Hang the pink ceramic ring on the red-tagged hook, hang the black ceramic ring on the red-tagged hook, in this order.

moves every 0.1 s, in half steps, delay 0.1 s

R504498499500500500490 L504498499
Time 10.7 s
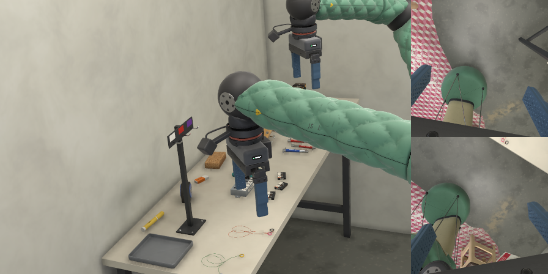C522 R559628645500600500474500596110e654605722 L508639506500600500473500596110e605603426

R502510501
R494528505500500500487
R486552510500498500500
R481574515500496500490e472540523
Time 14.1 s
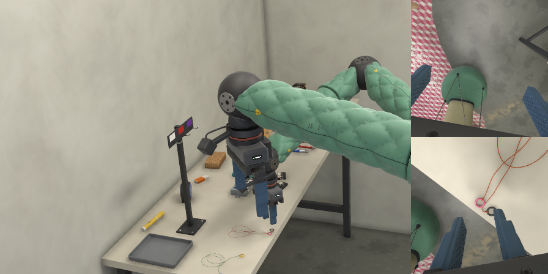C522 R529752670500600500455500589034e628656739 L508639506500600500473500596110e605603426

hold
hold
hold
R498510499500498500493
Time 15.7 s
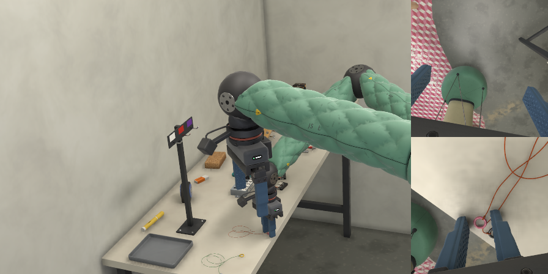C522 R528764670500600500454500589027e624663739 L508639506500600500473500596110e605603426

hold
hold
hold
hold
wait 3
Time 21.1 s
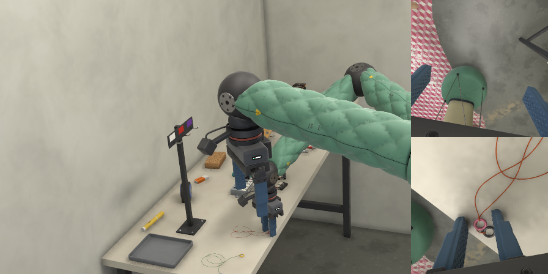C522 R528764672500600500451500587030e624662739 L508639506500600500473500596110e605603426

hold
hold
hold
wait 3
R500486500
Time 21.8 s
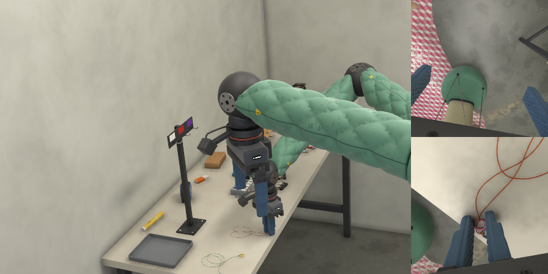C522 R528764671500600500451500587015e624662739 L508639506500600500473500596110e605603426

R500470500
R496444501499504504500
R491424501498510508500
R484412504494518513500
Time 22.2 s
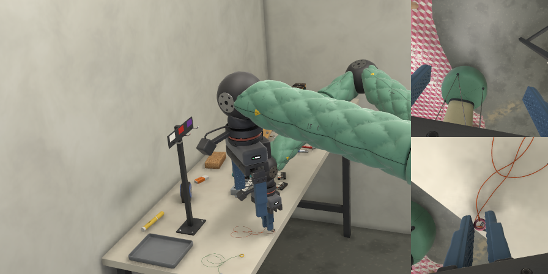C522 R526755672497600499454499589015e627656739 L507639506500600500473500596110e605603426

R477412506490524520500
R472414508489526524500
R468418509490526526500
R464422510491526529500
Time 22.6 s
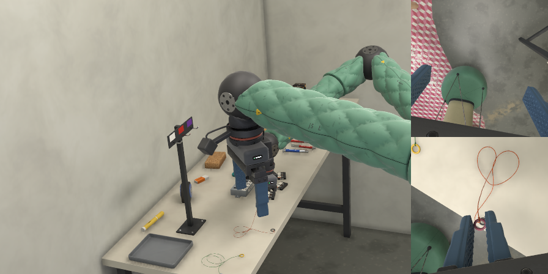C522 R520737674481598494471500596015e636645738 L508639506500600500473500596110e605603426

R461424511493526529500
R459420512495528530500
R459422512495526530500
R457424512498526529500
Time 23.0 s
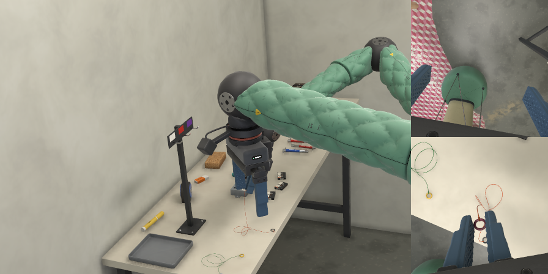C522 R511722677460591496490500600015e642639737 L508639506500600500473500596110e605603426

R455424511499526529500e494516505
R452424513499526529500
R454424513501526530500
R454422513503526530500
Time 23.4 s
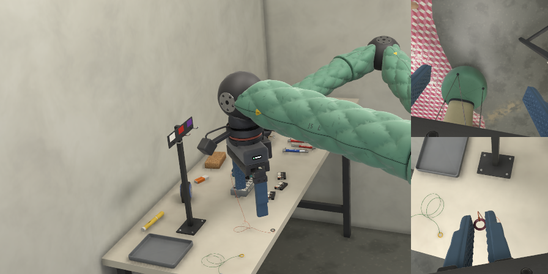C522 R502708679444583504507500600015e643640738 L508639506500600500473500596110e605603426

R455422511505526531500
R457424512506526529500
R459424512506526529500
R461424511508526528500
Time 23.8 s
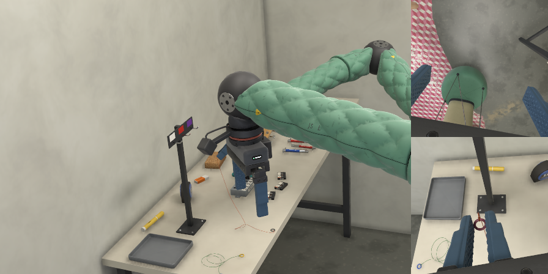C522 R493693682430569519526500597015e639643738 L508639506500600500473500596110e605603426

R464422510510526528500
R470426510511522526500
R475426507511518524500e439580500
R484434505508510515500e451574502
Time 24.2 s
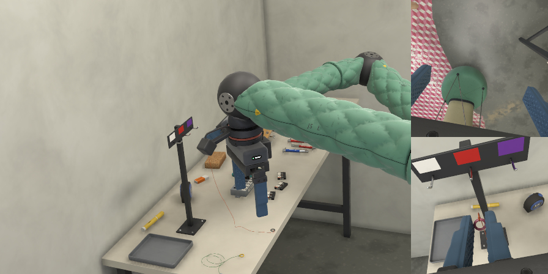C522 R485677685423553536542500591015e631653739 L507639506500600500473500596110e605603426

R493444504505504510500
R499456502
R502472499
hold
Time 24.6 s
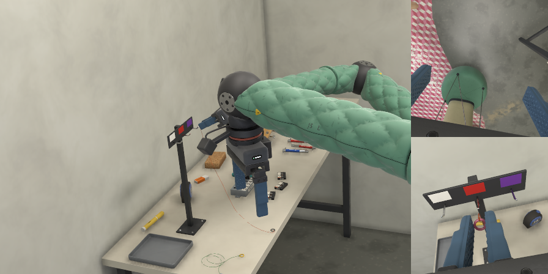C522 R482666685421547540545500589015e625661739 L508639506500600500473500596110e605603425

R502496499
hold
hold
hold
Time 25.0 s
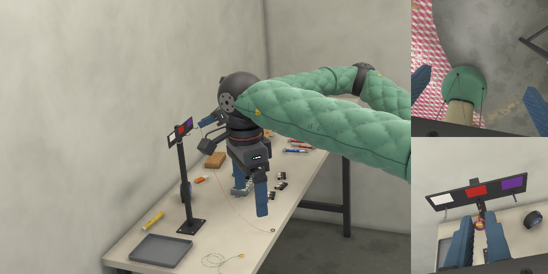C522 R482666685421547540545500589015e625661739 L507639506500600500473500596110e605603426

hold
R507496498
R509496499
hold
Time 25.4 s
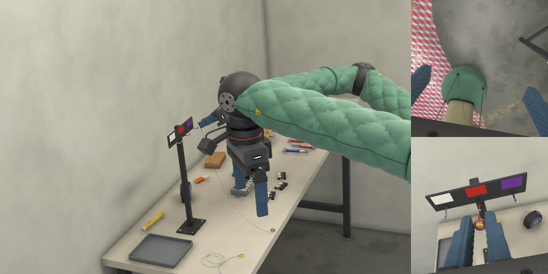C522 R482666685421547540545500589015e625661739 L508639506500600500473500596110e605603426

hold
hold
hold
hold
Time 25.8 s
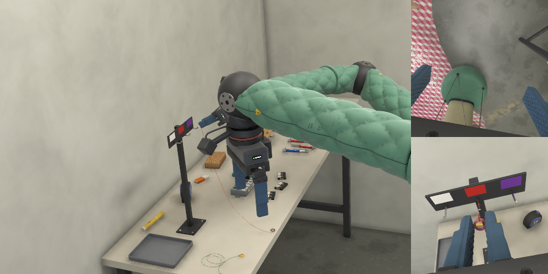C522 R483666685421547540545500589015e625660739 L508639506500600500473500596110e605603426

hold
hold
R493500502
R483508507
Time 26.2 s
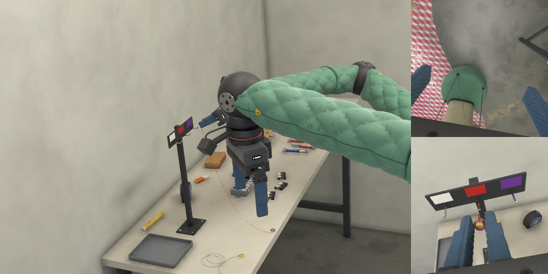C522 R482666685421547540545500589015e624662739 L508639506500600500473500596110e605603426

R473518513
R470518516
R475522513502498501500
R484518512
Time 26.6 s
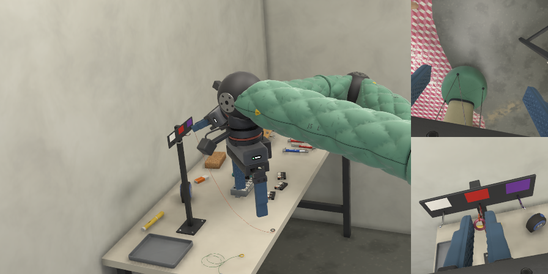C522 R475671688421547540545500589015e620669739 L507639506500600500473500596110e605603426

R491512508
R494512506
R494512506
R493510508
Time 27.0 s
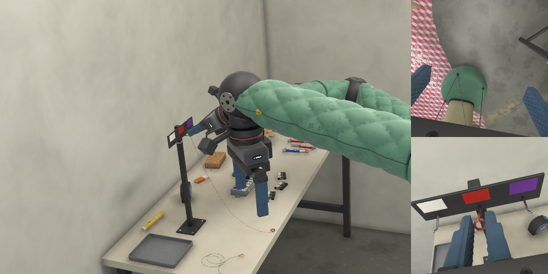C522 R472675690421547539544499590015e617674738 L508639505500600500473500596110e605603425

R494508506
R494504505
R494502506
R494500506
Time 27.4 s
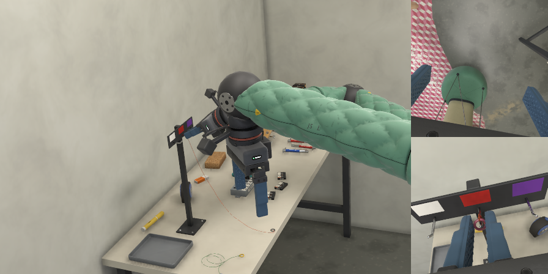C522 R469677691421547539544499590015e615681737 L507639506500600500473500596110e605603426

R494498506
R494498505
R499498504
hold
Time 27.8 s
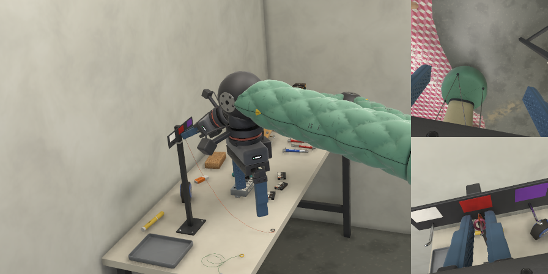C522 R467677692421547539544499590015e613686736 L508639506500600500473500596110e605603425

hold
hold
R504496501500500500520
hold
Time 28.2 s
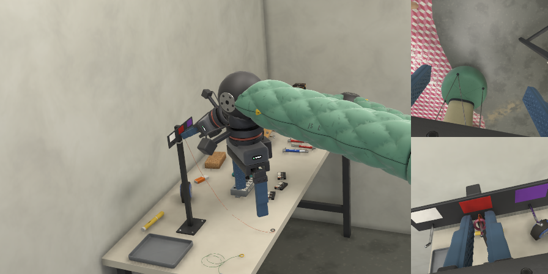C522 R467677692421547539544499590015e612686736 L508639506500600500473500596110e605603425

hold
hold
hold
hold
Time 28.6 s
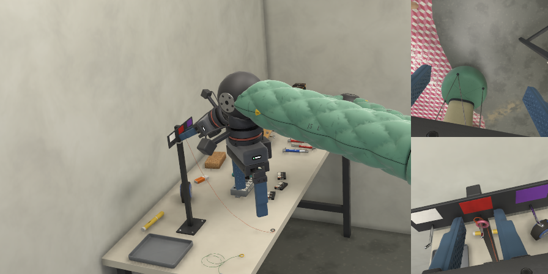C522 R467677692421547539544499590035e612687736 L507639506500600500473500596110e605603425

R515496498
R528498492
R543496482497500495500
R556498475493500488500e517462505
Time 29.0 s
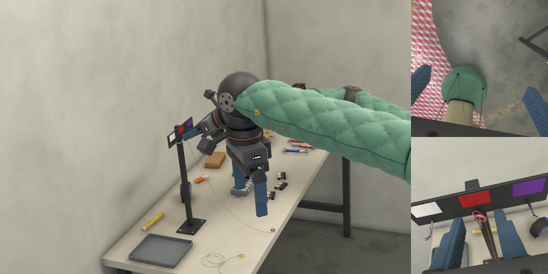C522 R471677690422548539544499590035e617676738 L507639506500600500473500596110e605603425

R557500478490500484500e513476504
R550502482492500485500e508494502
R533502487495500488500e498510501
R516504495498500493500e486524498
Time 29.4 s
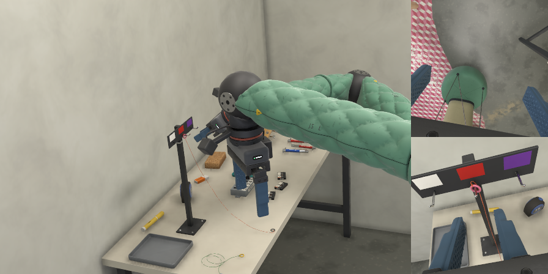C522 R480678685427558536544500590035e621667739 L508639505500600500473500596110e605603426

Re484528497
Re485534500
R506494500
hold
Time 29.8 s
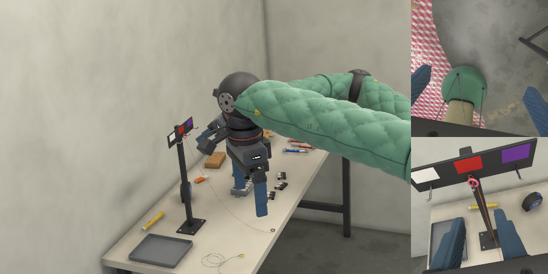C522 R480678686428559536544500590035e621667739 L507639506500600500473500596110e605603426

hold
hold
hold
hold
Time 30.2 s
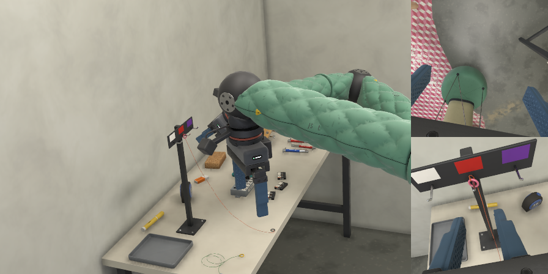C522 R480678685428559536544500590035e621667739 L507639506500600500473500596110e605602426

hold
hold
R518512497498502499500
R531530495497506497500
R542540492494514492500
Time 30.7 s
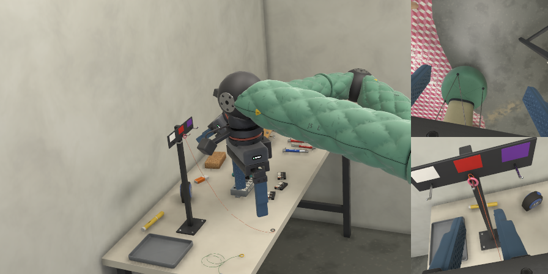C522 R482681685428559537546500589035e624662739 L507639506500600500473500596110e605602425

R547548491492520485500
R549554490489526482500
R551554491487528479500
R550552492486528479500
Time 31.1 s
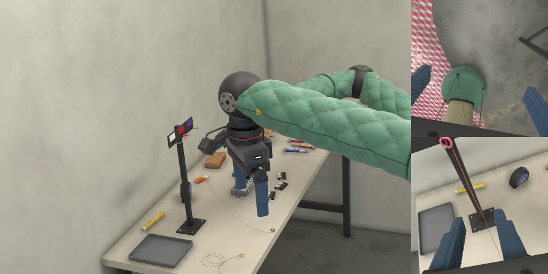C522 R491692683441569542559501581035e621667739 L508639506500600500473500596110e605603426

R553548491483528480500
R555548490481528481500
R557550490481530481500
R555550492481530481500
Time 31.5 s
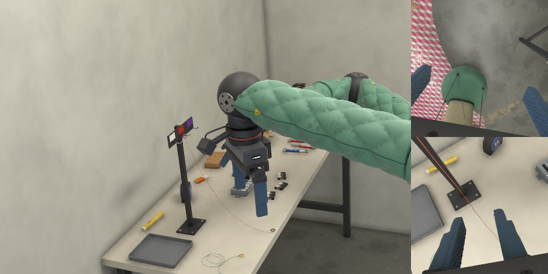C522 R502703681461582543574501567035e620669739 L508639506500600500473500596110e605602425

R551552491480528483500
R549552492479528485500
R550554492477528487500
R549554492476528489500
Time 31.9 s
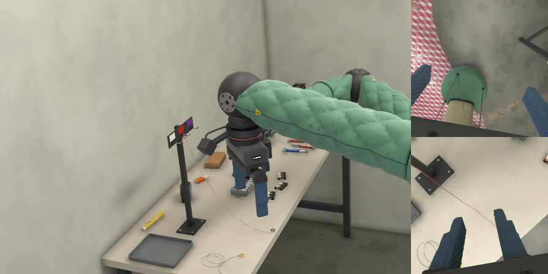C522 R512715679479591536587500549035e623663739 L507639506500600500473500596110e605603426

R549554490476528489500
R545556491476528490500
R542558492476528490500
R538558493473528492500
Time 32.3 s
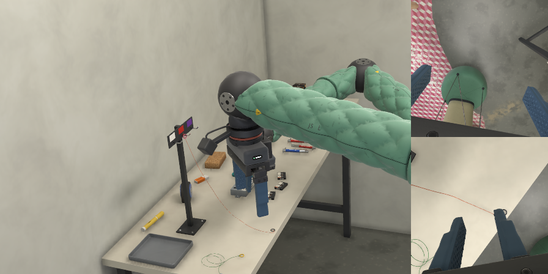C522 R521728678492597523595501530035e628655739 L508639506500600500473500596110e605603425

R536560492475528494500
R531558493478524497500
R529560494480520498500
R523554494486514498500
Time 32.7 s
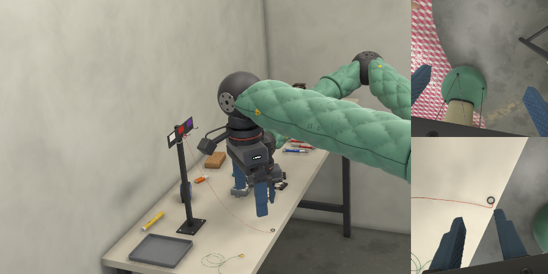C522 R528742676499600506599501512035e632651739 L508639506500600500473500596110e605603425

R518546497492506500500
R513532498496502499500
R509518499
R505508497
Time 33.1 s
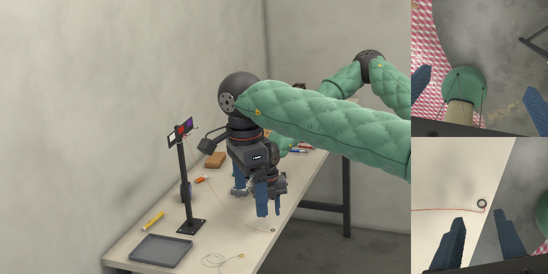C522 R531751676500600500600500507035e631651739 L507639506500600500473500596110e605603426

hold
hold
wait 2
R500496500
R498496499
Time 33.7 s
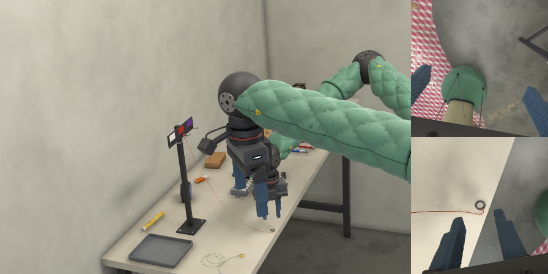C522 R531752675500600500600500507035e631651739 L508639506500600500473500596110e605603425

hold
hold
hold
R504504499499510502492
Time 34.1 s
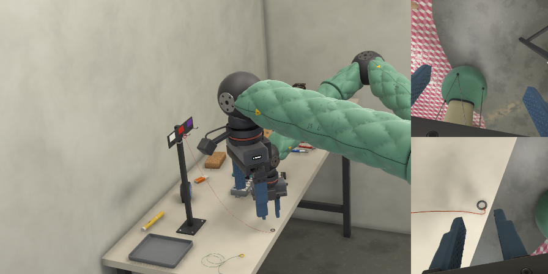C522 R530752676500600500600500507035e631652739 L507639506500600500473500596110e605603425

R505512497499520502500
R505518497500526500500
R505522497500532500500
R504524499500534500500
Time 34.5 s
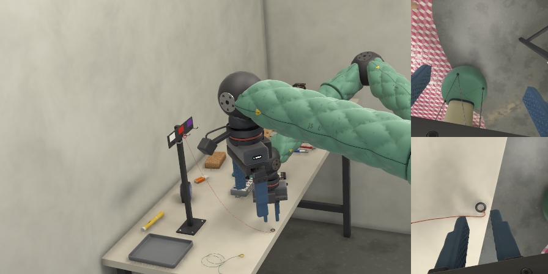C522 R531756675500600500599500488027e630653739 L508639506500600500473500596110e605603426

R505526497500532500500
R503526497500522500500
R502524499
R502518499500502500500
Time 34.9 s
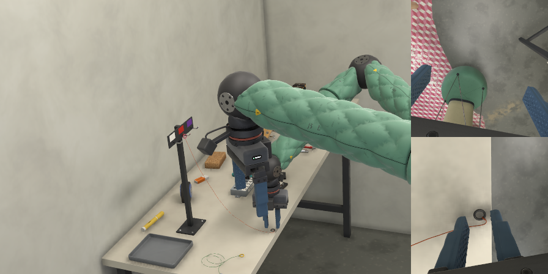C522 R531762675500600500596500473027e628656739 L508639506500600500473500596110e605603425

R502512499
R502508499
hold
R502500499
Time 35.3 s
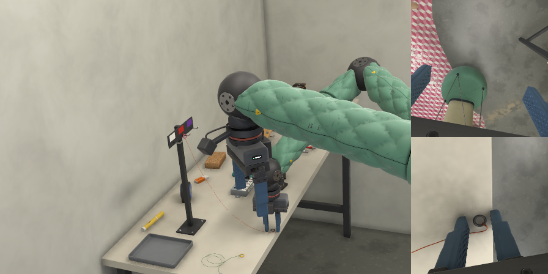C522 R531764675500600500596500472027e627657739 L508639506500600500473500596110e605603425

hold
R502500499500500500486
hold
hold
hold
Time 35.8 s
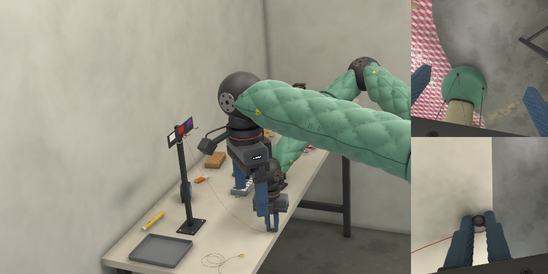C522 R531764675500600500596500472015e627657739 L508639506500600500473500596110e605603426

hold
hold
hold
hold
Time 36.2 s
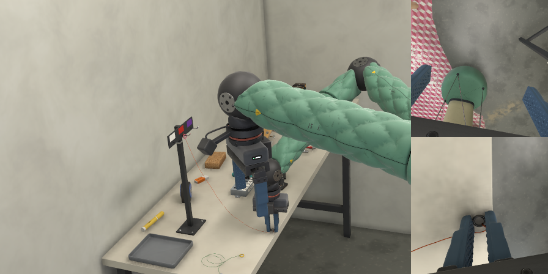C522 R531764675500600500596500472015e627657739 L508639506500600500473500596110e605603426

hold
R502486499
R500468500
R496442501502494501500e504506501
R491424501506484500500
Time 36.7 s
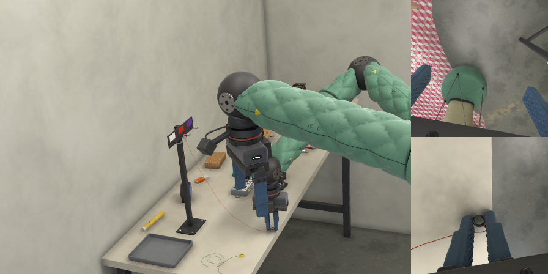C522 R531761675500600500596500473015e629655739 L507639506500600500473500596110e605603426

R478406504518470497500
R467398506528460496500
R458398508534454498500
R451402510537452501500
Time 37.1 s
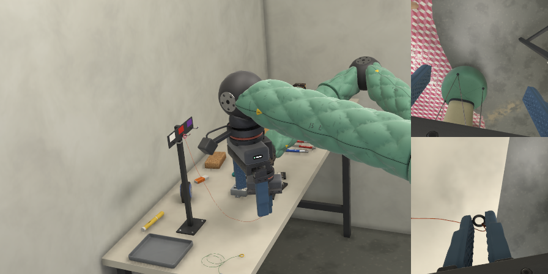C522 R525741676500599515600501496015e626660739 L508639505500600500473500596110e605603426

R446402511538452505500
R444402512537454509500
R440400513536454511500
R438402512536454513500
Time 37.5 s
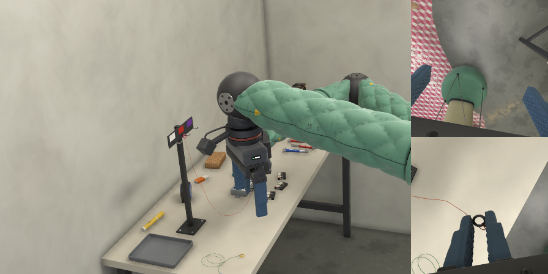C522 R513721679487592538595501531015e617677738 L507639506500600500473500596110e605603426

R435404514535452517500
R435404514533454521500
R436402512532454525500
R440404513530452526500
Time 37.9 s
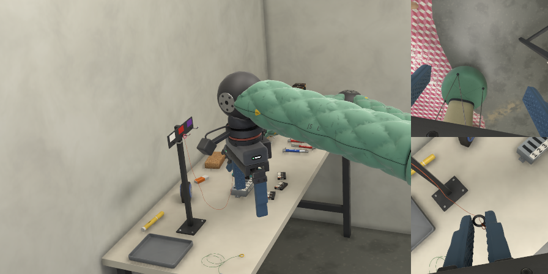C522 R499701682461578549579501561015e613685736 L507639506500600500473500596110e605603425

R441400513527450529500
R446402511522454530500
R453406509520460529500
R462412507515468526500 L502498499
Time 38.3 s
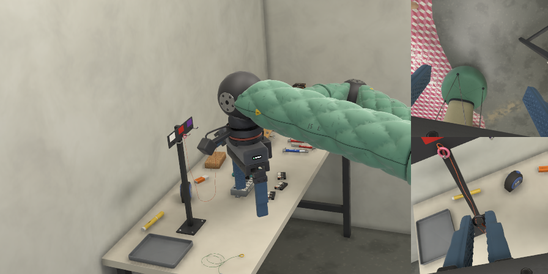C522 R488684684435561545558500582015e619673739 L508639506500600500473500596110e605603425

R476428503509480519500
R485440502505490512500
R494456500
R500472500501500502500
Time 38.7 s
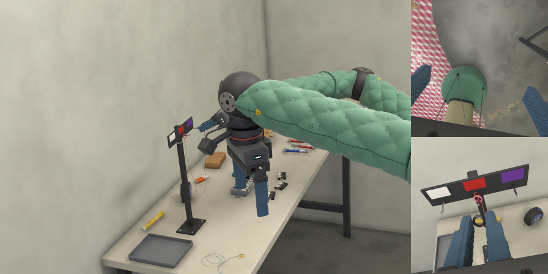C522 R481668685421548539544500590015e623666739 L508639506500600500473500596110e605603426

R504484499
hold
R504496499
hold
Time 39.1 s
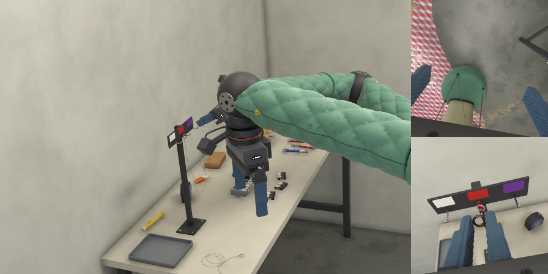C522 R481665685421547539544500590015e622668739 L508639506500600500473500596110e605603425

hold
hold
hold
hold
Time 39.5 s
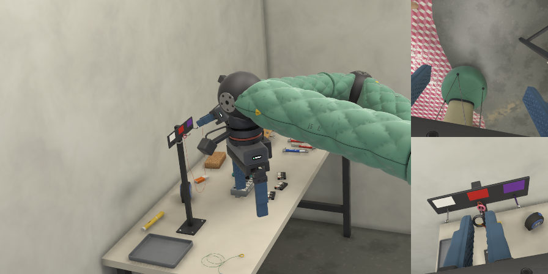C522 R481665686421547539544500590015e622669739 L508639506500600500473500596110e605603426

hold
hold
R498506501
R490516505
R481526509
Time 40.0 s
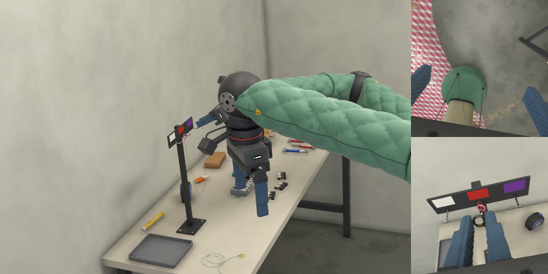C522 R479667686421547539544500590015e621669739 L508639506500600500473500596110e605603426

R478528512
R479526513
R484518510
R488514505
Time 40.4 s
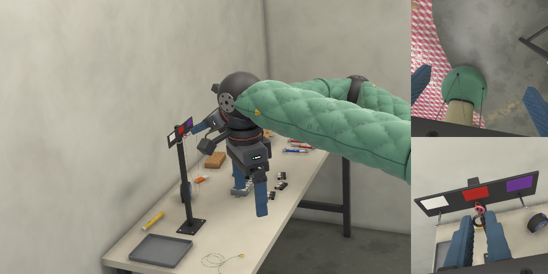C522 R474673689421547539544500590015e619673739 L507639506500600500473500596110e605603426

R490512505
R492510506500502500500
R492510506
R492508506
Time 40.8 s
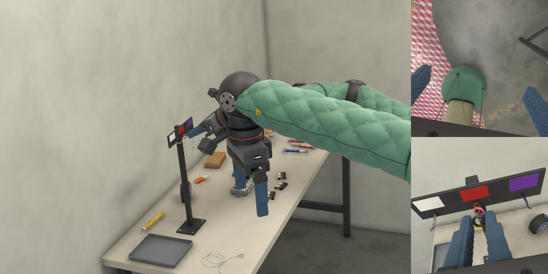C522 R472676690421547539545500589015e618676738 L508639506500600500473500596110e605603425

R494504505
R497502503
R497500503
hold
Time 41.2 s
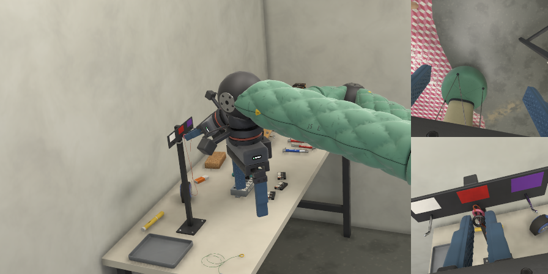C522 R469678691421547539545500589015e616679738 L508639506500600500473500596110e605603425

hold
hold
hold
hold
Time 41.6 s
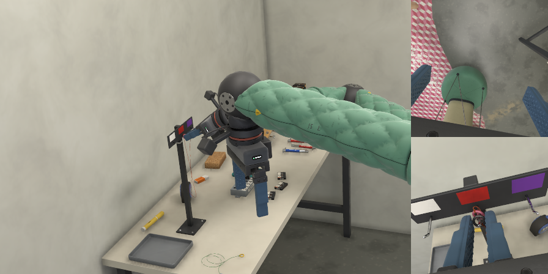C522 R469678691421547539545500589015e616679738 L508639506500600500473500596110e605603425

hold
hold
hold
hold
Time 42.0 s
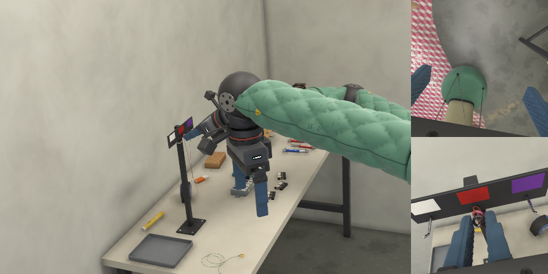C522 R469678691421547539545500589015e616679738 L508639506500600500473500596110e605603425

hold
hold
hold
R506496500502500501520
